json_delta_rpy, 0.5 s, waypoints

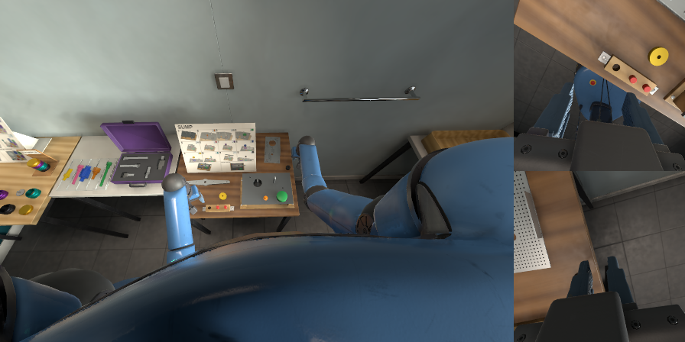R 575 -370 72, 24 -7 -97, -27 -96 0, 22. L 398 214 162, 0 0 -100, 19 -98 0, 65. Base. Camera 87 -17 952, 46 -10 -88, -22 -98 0

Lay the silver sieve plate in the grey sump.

{"right": {"position": {"x": 2.6, "y": 1.4, "z": -1.1}, "rotation": {"roll": -0.1, "pitch": 0.2, "yaw": 0.0}}, "left": {"position": {"x": 2.8, "y": 1.6, "z": -1.7}, "rotation": {"roll": -0.1, "pitch": 0.2, "yaw": 0.0}}, "base": {"forward": 71.5, "left": 45.2, "turn_left": -0.4}}
